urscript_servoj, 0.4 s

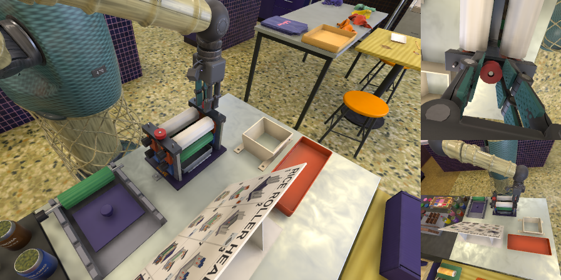R joints 128 21 61 107 -59 -69 1, 649 45 1037, 0 0 -100, -94 34 0, 29. Torso joints 582. Base. Camera 914 -418 1432, -32 60 -73, 86 51 5
servoj([2.2318, 0.3645, 1.0620, 1.8752, -1.0223, -1.2056, 0.0241])
rq_move(189)
set_torso([0.582])
set_base([0.000, 0.000, 0.0000])

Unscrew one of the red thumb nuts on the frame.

servoj([2.1196, 0.4144, 1.1937, 1.8728, -1.1143, -1.3134, -0.8214])
rq_move(255)
set_base([0.000, 0.000, -0.0001])
